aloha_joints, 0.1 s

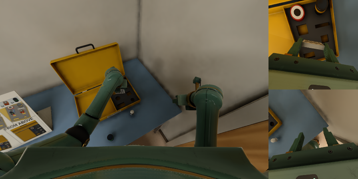R joints -3 2 1 135 50 -131 47, 364 -252 185, 41 0 -91, 1 -100 1, 59. L joints 23 -1 -26 90 35 -112 65, 493 100 115, 33 1 -94, 5 -100 0, 63. Torso joints 431. Base. Head 0 56. Camera 109 0 676, 56 0 -83, 0 -100 0
[0.405, -0.020, -0.451, 1.577, 0.613, -1.956, 1.133, 0.57, -0.055, 0.032, 0.021, 2.356, 0.870, -2.293, 0.829, 0.54, 0.431, 0.000, 0.000, 0.000, 0.001, 0.976]

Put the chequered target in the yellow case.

[0.597, -0.153, -0.422, 1.222, 0.430, -1.846, 1.363, 0.48, -0.056, 0.032, 0.022, 2.356, 0.872, -2.293, 0.828, 0.54, 0.431, 0.000, 0.000, -0.001, 0.001, 0.976]
